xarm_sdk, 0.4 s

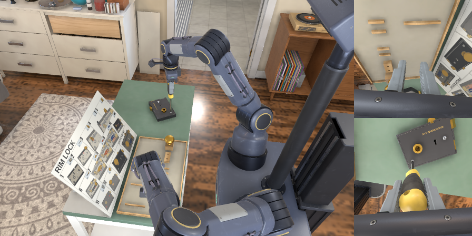R 424 -431 183, -1 -1 -100, 27 -96 1, 33. L 452 3 116, 15 -49 -86, 98 -2 19, 22. Base. Camera 290 564 948, 7 -72 -69, -99 -12 3
right.set_servo_cartesian([423.9, -430.7, 183.0, 179.6, 0.5, 15.6])
right.set_gripper_position(258)
left.set_servo_cartesian([452.1, 2.8, 115.7, 167.7, 28.7, 83.1])
left.set_gripper_position(169)
base.move(0.0, 0.0, 0.0)

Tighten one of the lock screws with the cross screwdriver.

right.set_servo_cartesian([423.2, -431.0, 186.7, 179.6, 0.5, 36.4])
right.set_gripper_position(0)
left.set_servo_cartesian([452.2, 2.7, 115.6, 167.7, 28.7, 83.1])
base.move(0.0, -0.1, 0.0)
